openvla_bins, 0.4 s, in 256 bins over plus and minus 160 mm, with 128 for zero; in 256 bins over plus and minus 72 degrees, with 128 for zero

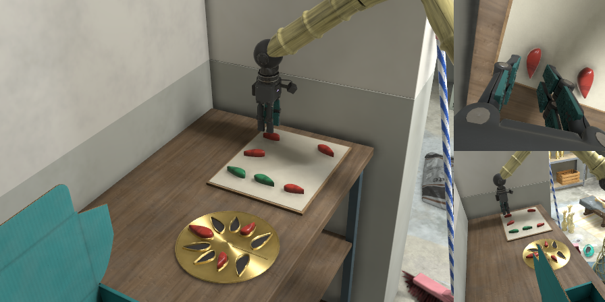R 132 -88 1670, 5 84 54, -45 50 -74, 38. Camera 896, -6 -84 -54

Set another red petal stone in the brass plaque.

127 133 131 128 128 128 87
